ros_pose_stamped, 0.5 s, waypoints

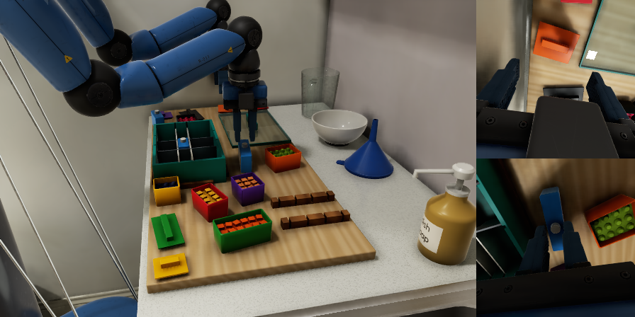R 527 -31 96, 0 0 -100, 99 -11 0, 23. L 529 357 107, 0 0 -100, 0 -100 0, 94. Base. Camera 369 -827 445, 16 88 -45, 98 -18 -2
right_pose: {position: {x: 0.5274, y: -0.0312, z: 0.0958}, orientation: {x: -0.746, y: -0.665, z: 0.001, w: 0.003}}
right_gripper: {position: 0.0225}
left_pose: {position: {x: 0.5288, y: 0.3573, z: 0.1071}, orientation: {x: 1.000, y: 0.000, z: 0.000, w: 0.000}}
left_gripper: {position: 0.0940}
base: {forward: 0.0000, left: 0.0000, turn_left: 0.000}

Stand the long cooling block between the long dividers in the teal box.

right_pose: {position: {x: 0.5271, y: -0.0309, z: 0.0763}, orientation: {x: -0.743, y: -0.670, z: 0.001, w: 0.003}}
base: {forward: -0.0001, left: 0.0000, turn_left: 0.000}
